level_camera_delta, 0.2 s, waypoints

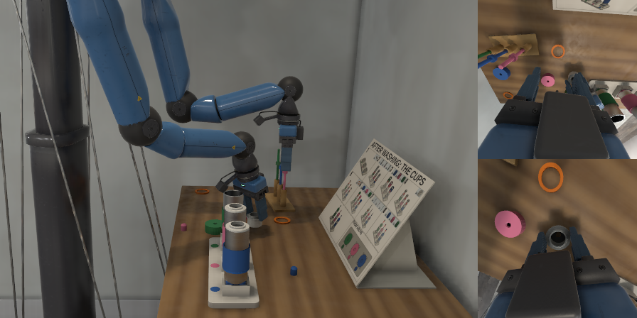R 67 531 1334, 22 96 20, 68 0 -74, 48. L 154 400 1410, 0 100 0, -8 0 -100, 64. Base. Camera 586, 1 27 96, 100 -3 0

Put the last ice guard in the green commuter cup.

R500483501500500500490 L500500500 B500500500
